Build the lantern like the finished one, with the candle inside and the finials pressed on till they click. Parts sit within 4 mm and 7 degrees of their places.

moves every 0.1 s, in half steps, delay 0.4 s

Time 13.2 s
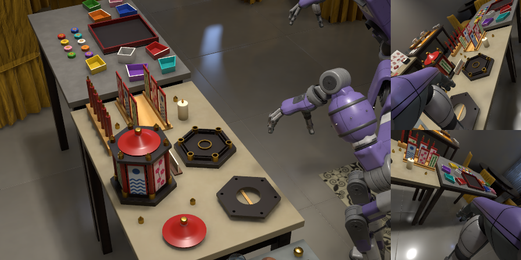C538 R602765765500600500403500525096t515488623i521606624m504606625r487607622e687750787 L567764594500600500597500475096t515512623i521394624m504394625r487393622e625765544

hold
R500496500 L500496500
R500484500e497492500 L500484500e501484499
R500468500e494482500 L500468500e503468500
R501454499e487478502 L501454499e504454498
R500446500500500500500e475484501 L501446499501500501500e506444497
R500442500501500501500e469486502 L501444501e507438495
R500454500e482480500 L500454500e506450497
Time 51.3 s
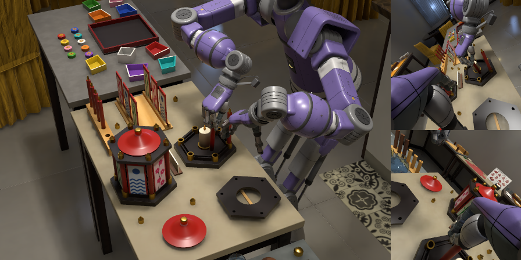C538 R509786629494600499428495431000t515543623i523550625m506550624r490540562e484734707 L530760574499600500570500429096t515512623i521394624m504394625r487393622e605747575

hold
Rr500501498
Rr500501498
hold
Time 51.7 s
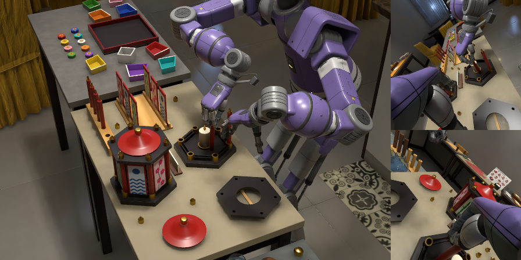C538 R509786630494600499428495430000t515543623i524549625m506550624r490541559e483734709 L530760574499600500570500429096t515512623i521394624m504394625r487393622e605747575

Rt501507498i498496499m500497499r500501498
Rt501502500i499499500m500499500r500501500
Rr500500502
R500498500t501502499i500499499m500500499r500499503
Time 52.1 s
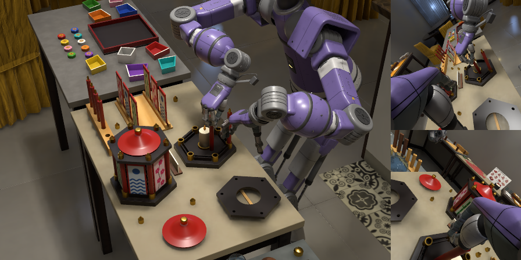C538 R508786630494600499428495431000t515543623i524549625m506550624r490542556e483734709 L530760574499600500570500429096t515512623i521394624m504394625r487393622e605747575

R500492500t501496500i500505500m501505500r500498504
R500486500t500487501i502513501m501514501r500499505
R499486499t500483501i501518501m500518501r500499506
R499484499t500486500i500515500r500499506
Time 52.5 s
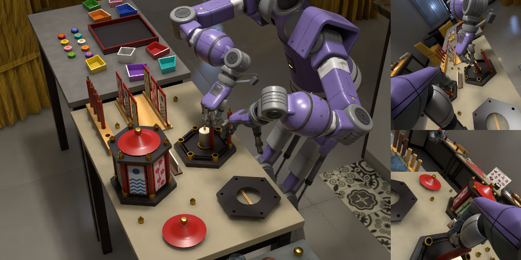C538 R508786630494600499428495431000t515542624i524550626m506551625r490543557e483734709 L530760574499600500570500429096t515512623i521394624m504394625r487393622e605747575

R499484499i499508499
R501486501
R502492507500500497500
R505498512500500494500
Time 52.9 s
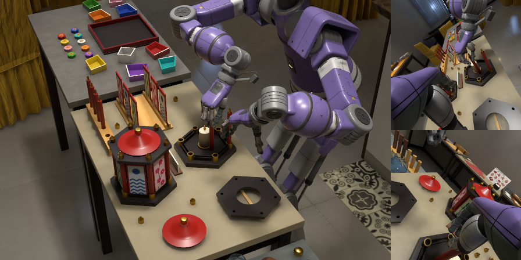C538 R508784630493600499428495430017t515531625i525562626m507563626r490541562e483733708 L530760574499600500570500429096t515512623i521394624m504394625r487393622e605747575

R506500514501498493500
R502500515501500493500
R494500519500500494500e491494522
R487504520501500496500
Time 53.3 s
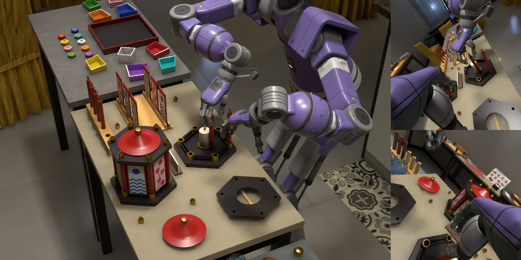C538 R509781631495600499428496430031t515524624i524570625m506570626r490540566e483732710 L530760574499600500570500429096t515512623i521394624m504394625r487393622e605747575

R485512519
R488520513
R493528507
R497528503
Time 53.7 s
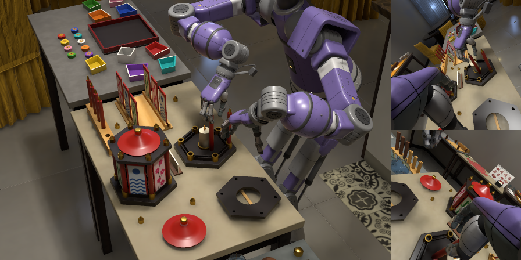C538 R509781634499600499428499430031t515524624i524570625m506570626r490540566e482732713 L530760574499600500570500429096t515512623i521394624m504394625r487393622e605747575

R500518500
hold
hold
hold
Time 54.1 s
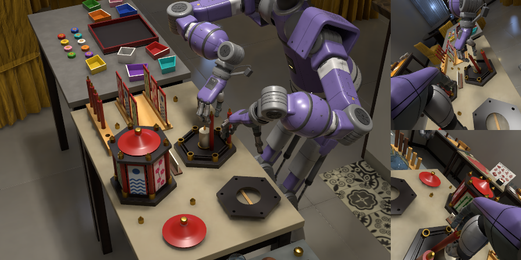C538 R506786637500600500428500430031t515524624i524570625m506570626r490540566e481734717 L530760574499600500570500429096t515512623i521394624m504394625r487393622e605747575

Rt500504500i500497500m500496500
Rt500505500i500496500m500494500
Rt500505500i500496500m500494500
Rt500504500i500496500m500494499
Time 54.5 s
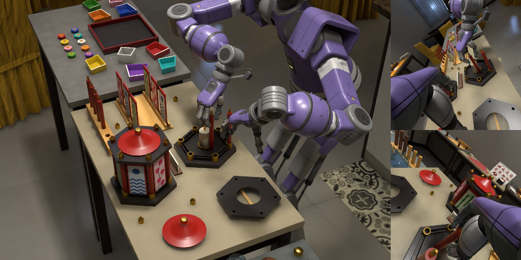C538 R507787637500600500428500430031t515524624i524570625m506570626r490540566e481735717 L530760574499600500570500429096t515512623i521394624m504394625r487393622e605747575

Rt500504500i500496500m500494499
Rt500504500i500496500m500495500
Rt500504500i500495500m500496500
Rt500504500i500495500m500496500
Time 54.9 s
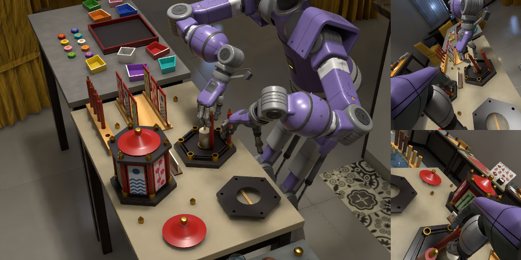C538 R507787637500600500428500430021t515529624i524566625m506564626r490540566e481735717 L530760574499600500570500429096t515512623i521394624m504394625r487393622e605747575

Rt500502500i500495500m500497500
Rt499499500i500495500m500500499
Rt500504499i499499500m500498499
Rt501510497i499498499m500496498r500500498
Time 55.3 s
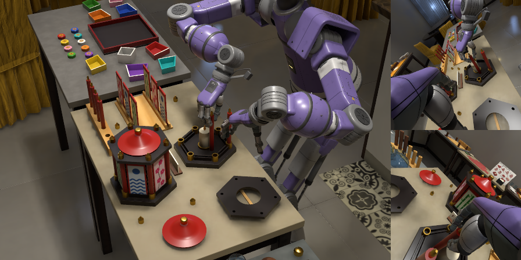C538 R507787637500600500428500430012t515533624i524561625m506559625r490540566e481735717 L530760574499600500570500429096t515512623i521394624m504394625r487393622e605747575

R500496500t501512497r500500497
R500482500t501510497i499497498r500500497
R500464497i499495498m500495498r500500497
R502456491r500500497
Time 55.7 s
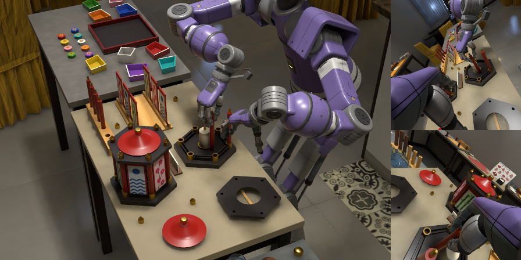C538 R507787637500600500428500430010t515532625i524557626m506558625r490540566e481735717 L530760574499600500570500429096t515512623i521394624m504394625r487393622e605747575

R506456476499500501500t500509497r500500497
R513464447499500504500e516474447
R518478430r500501497e525480431
R514506443500500503500e521498447
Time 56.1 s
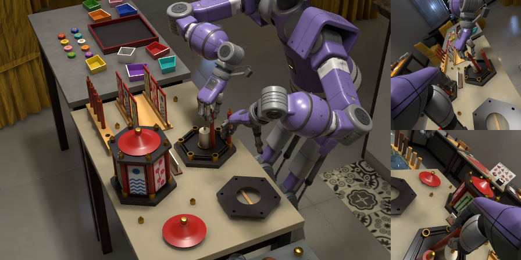C538 R507784637500600500428500430009t516535624i524559625m506557625r490540562e480733717 L530760574499600500570500429096t515512623i521394624m504394625r487393622e605747575

R507528471e511514475
R501522493t501511497m499494498r500501498
R500506500
Rr500501499
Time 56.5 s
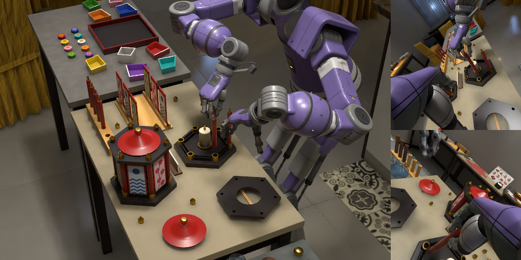C538 R509776627498600500428498430008t515534624i524558625m507557625r490540559e483728707 L530760574499600500570500429096t515512623i521394624m504394625r487393622e605747575

Ri499494498r500501499
hold
hold
R499504501t501512496
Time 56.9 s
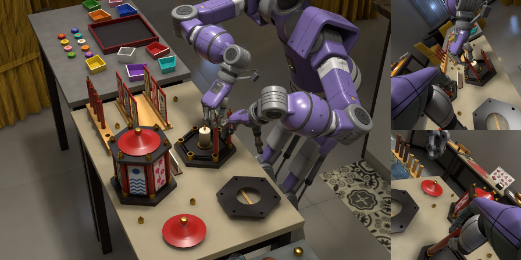C538 R510780624497600500428498430008t516535624i524558625m506557625r490542556e485730704 L530760574499600500570500429096t515512623i521394624m504394625r487393622e605747575

R496508502
R496510502i498493498m500494497
R499512501
R500516500
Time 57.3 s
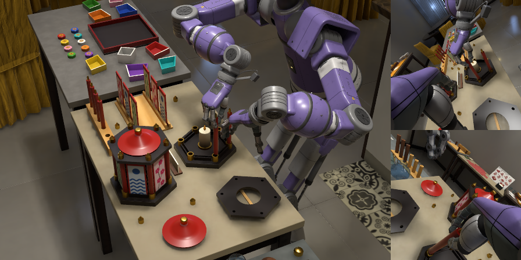C538 R510780624497600500428498430008t516535624i524558625m506557625r490543555e485730704 L530760574499600500570500429096t515512623i521394624m504394625r487393622e605747575

R500522500
R501530501
R499532501
R499524501i499492497m500497499
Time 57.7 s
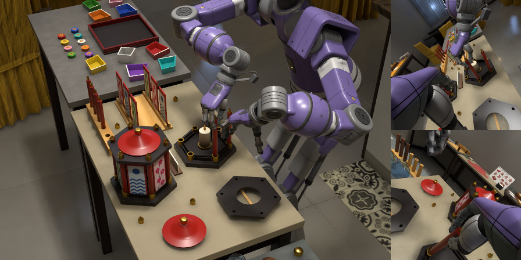C538 R509782624497600499428498430007t516535624i524558626m506556625r490543555e485732704 L530760574499600500570500429096t515512623i521394624m504394625r487393622e605747575

R501512501500500500500
R501506501i498489496m500501501
hold
hold
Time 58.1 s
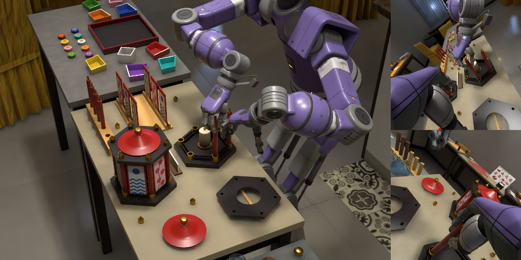C538 R509786624497600499428497430006t515536624i524560626m506553623r490543555e485734704 L530760574499600500570500429096t515512623i521394624m504394625r487393622e605747575

R500496500
R500488500
R500488500t503508498i497490497m501501501
Rt503506499i497491497m501502501
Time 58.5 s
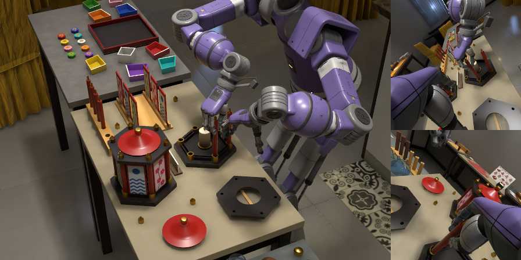C538 R509787624497600499428497430005t514537623i525560626m506553624r490543555e485735705 L530760574499600500570500429096t515512623i521394624m504394625r487393622e605747575

hold
hold
Rt502508498i499491497
hold
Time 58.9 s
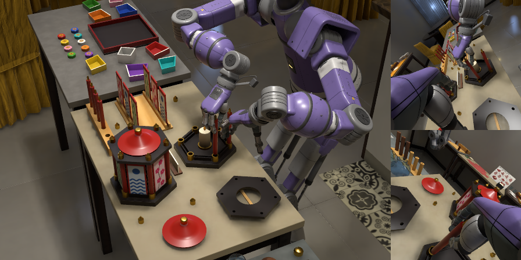C538 R509785624497600499428497430006t514536624i524560626m506553624r490543555e485734705 L530760574499600500570500429096t515512623i521394624m504394625r487393622e605747575

hold
R501502501
R501508501
R501518501
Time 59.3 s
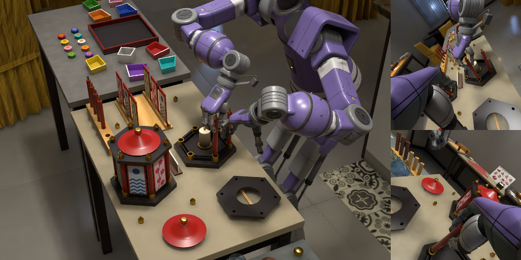C538 R509785624497600499428497430008t515535624i524560626m506555625r490543555e485734705 L530760574499600500570500429096t515512623i521394624m504394625r487393622e605747575

R500526500e501508499
R500530500
R500528500
R500516500
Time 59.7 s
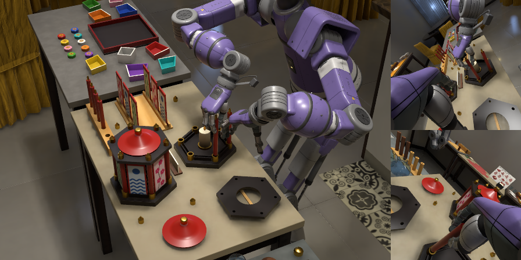C538 R509786624497600499428497430008t515535624i524559626m507555625r490543555e485734705 L530760574499600500570500429096t515512623i521394624m504394625r487393622e605747575

R500506500t503508498m500499500
hold
hold
Rt502504499i499496499
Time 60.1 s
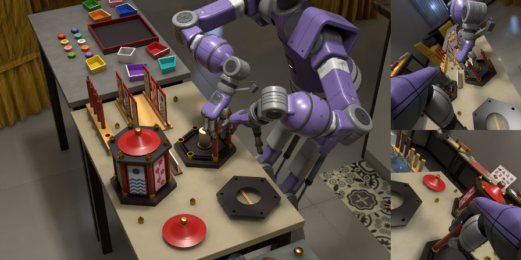C538 R509792624497600499428497430007t515535624i524559626m507555625r490543555e486737705 L530760574499600500570500429096t515512623i521394624m504394625r487393622e605747575

Rt499500500i500499500m500501500
Rt500499500i500501500
Rt500498500i500502500m500502500
Rt500498500i500502500m500503500
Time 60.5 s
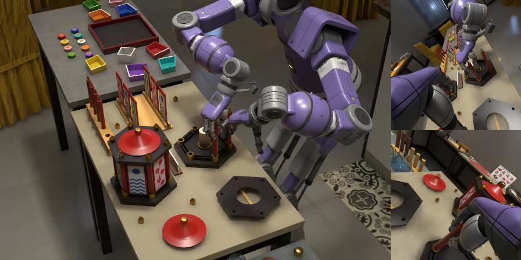C538 R509792624497600499428497430007t515535624i524559626m507555625r490543555e486737705 L530760574499600500570500429096t515512623i521394624m504394625r487393622e605747575

Rt500497500i500503500m500504500
Rt500493500i500507500m500510500r500499504
Ri499506499m500510500r500499505
Rr500499505
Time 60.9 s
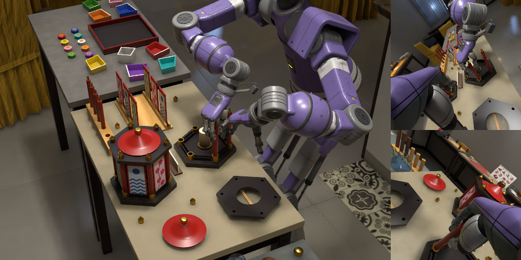C538 R509792624497600499428497430011t515533625i525561626m507556625r490543555e486737705 L530760574499600500570500429096t515512623i521394624m504394625r487393622e605747575

Rr500499506
Rr500499505
Rr500499504
R500488500
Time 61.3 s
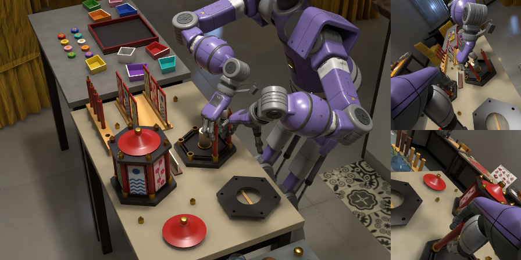C538 R509792624497600499428497430024t515527625i524567626m507565625r490542559e486737705 L530760574499600500570500429096t515512623i521394624m504394625r487393622e605747575

R500468500
R494442503
R482420508500502500500e489452512
R456428516500506500500e483452528
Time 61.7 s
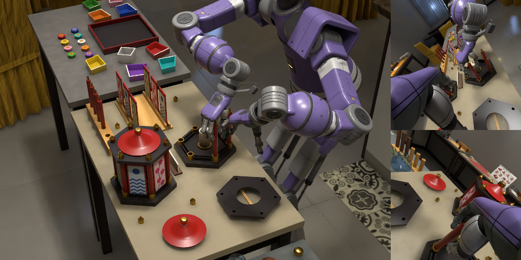C538 R509792624497600499428498430028t515526625i524568625m507568625r490540565e485737705 L530760574499600500570500429096t515512623i521394624m504394625r487393622e605747575

R424460531500508500500
R402490540501510499500
R397498542500510500500
R399500543500510500500
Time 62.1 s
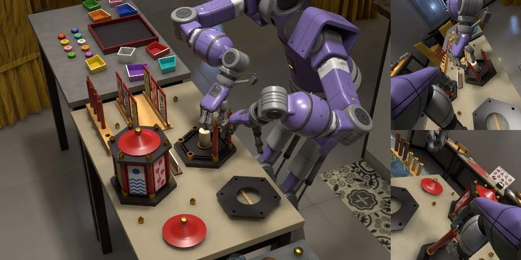C538 R507779625497600499428497431028t515526625i524568625m507568625r490540566e483728708 L530760574499600500570500429096t515512623i521394624m504394625r487393622e605747575

R396500544500510500500e488494567
R399500541500510497500e492492560
R396500541500510500500e494494554
R396500544500510500500
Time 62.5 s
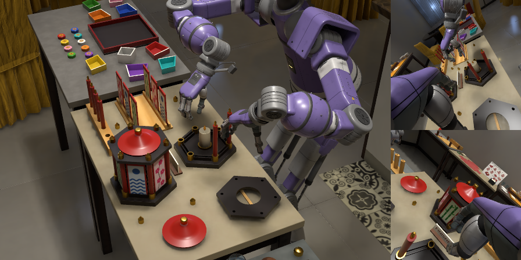C538 R487776634498600499423498436028t515526625i524568625m507568625r490540566e479728723 L530760574499600500570500429096t515512623i521394624m504394625r487393622e605747575

R397500542500510500500
R396500544500512500500
R396500544500512500500
R399500541500510500500e501496520
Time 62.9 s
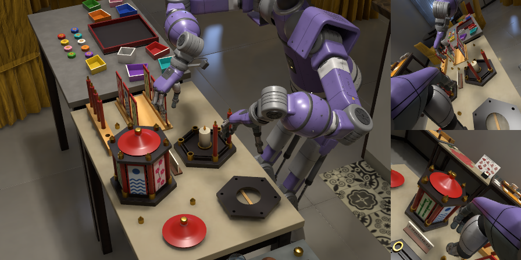C538 R468776641499600500419499441028t515526625i524568625m507568625r490540566e477727732 L530760574499600500570500429096t515512623i521394624m504394625r487393622e605747575

R399500541500510500500e501494511
R397500542500510500500e500496503
R396500544500510500500
R399500541500510500500
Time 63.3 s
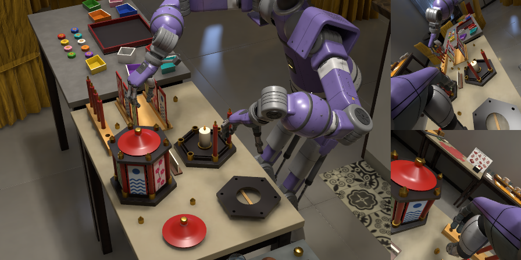C538 R443776651499600500414499449028t515526625i524568625m507568625r490540566e477727740 L530760574499600500570500429096t515512623i521394624m504394625r487393622e605747575

R400504539500510500500
R424524531499508501500
R465554515
R492570503
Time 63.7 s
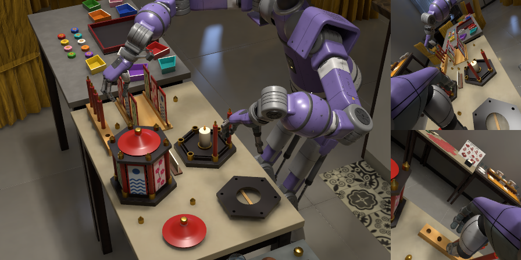C538 R424776659500600500411500454028t515526625i524568625m507568625r490540566e477727739 L530760574499600500570500429096t515512623i521394624m504394625r487393622e605747575

R501564499
R501542499
R500518500
hold
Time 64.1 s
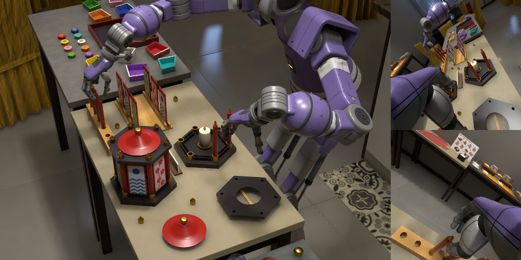C538 R408781666501600500409500459028t515526625i524568625m507568625r490540566e478730735 L530760574499600500570500429096t515512623i521394624m504394625r487393622e605747575

R500500500
hold
Rt500506500i500496500m500495500
hold
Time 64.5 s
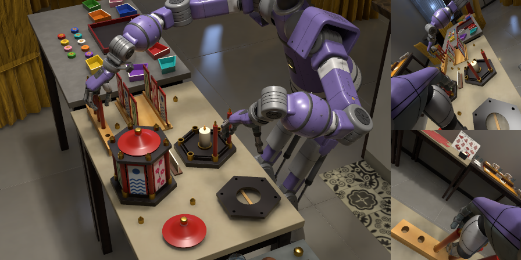C538 R408791665500600500409500459028t515526625i524568625m507568625r490540566e478735734 L530760574499600500570500429096t515512623i521394624m504394625r487393622e605747575

Rt500506500i500496500m500495500
Rt500505500i500496500m500495500
Rt500505500i500496500m500495500
Rt500505500i500496500m500495500
Rt500501500i500496500m500499500
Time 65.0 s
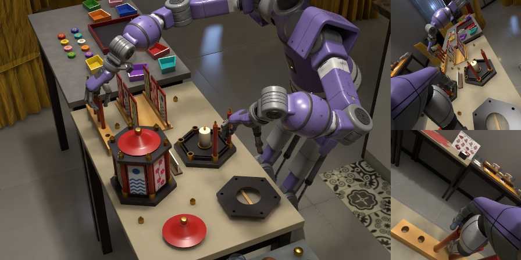C538 R408791665500600500409500459019t515531625i524565625m507564625r490540566e478735734 L530760574499600500570500429096t515512623i521394624m504394625r487393622e605747575

Ri500496500
Rt500500499i500495500m500500499
Rt500506499i500499500m500497499
Rt501511497i499499499m499495498r500500499
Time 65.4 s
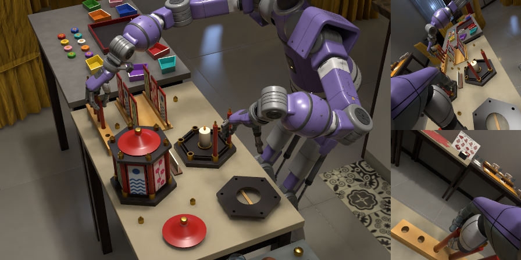C538 R408791665500600500409500459011t515534625i524560625m507560626r490540566e478735734 L530760574499600500570500429096t515512623i521394624m504394625r487393622e605747575

Rt501513496i499498498m499495498r500500497
R500490500t501511497i499496498m500494498
R500472500m500494498r500500497e496478502
R501450499r500500497
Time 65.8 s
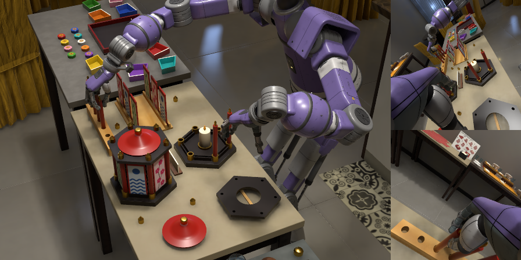C538 R408791665500600500409500459010t515534625i524558626m507560625r490540566e478735734 L530760574499600500570500429096t515512623i521394624m504394625r487393622e605747575

R506434497500502500500t500509497
R526440486500510500500r500500497
R559456467501524501500
R587474457503532503500t500510497i499495499r500501497
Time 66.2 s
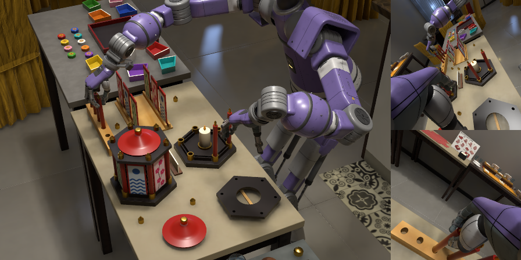C538 R408787666500600500409500459008t515536625i524559625m506560626r490540562e478733734 L530760574499600500570500429096t515512623i521394624m504394625r487393622e605747575

R598484457500532503500t500511496i499494498m500493497
R603490464500528503500t500513496e501488484
R606496472501524501500i499494498m500492497r500501499e500488482
R611498482500518500500e501494487
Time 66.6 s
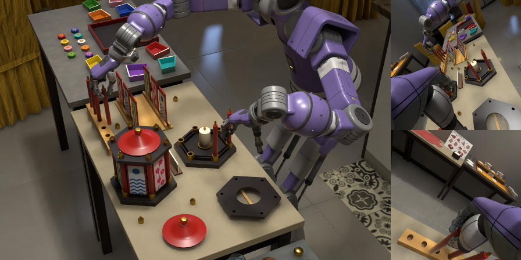C538 R419775660498600500404499473008t515536625i524559625m506560626r490541558e477726735 L530760574499600500570500429096t515512623i521394624m504394625r487393622e605747575

R612500493501510499500r500501499e500500494
R615498501501506499500r500501499e500500497
R612502507e500502494
R612500510e501502493
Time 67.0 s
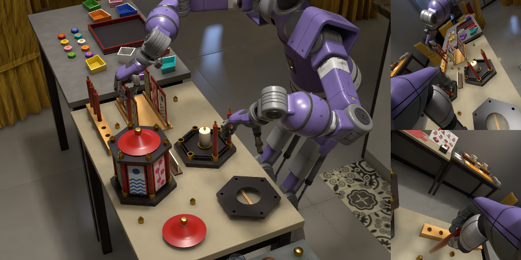C538 R439774654496600500401496489008t515536625i524558625m507559626r490542557e477725732 L530760574499600500570500429096t515512623i521394624m504394625r487393622e605747575

R614502511e502502483
R612500510e503478473
R612502510e504454463
R612500510e510436450
